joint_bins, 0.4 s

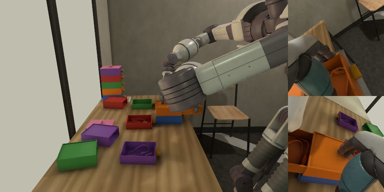R joints 93 86 -98 123 105 -40 -48, 473 -334 122, -1 2 -100, 34 94 1, 119, tips 22 -19 149, 30 135 151, 5 136 152. L joints 89 10 -102 121 45 -57 32, 330 -270 92, 3 2 -100, -3 100 2, 112, tips 22 16 151, 30 -117 155, 6 -117 155. Torso joints 499. Base. Camera 590 817 509, 3 -95 -31, -100 -2 -3

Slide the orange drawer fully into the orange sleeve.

128 128 128 128 128 128 128 255 128 128 128 128 128 128 129 128 128 134 131 129 117 142 139 114 243 130 143 124 128 121 127 128 115 129 128 128 128 128
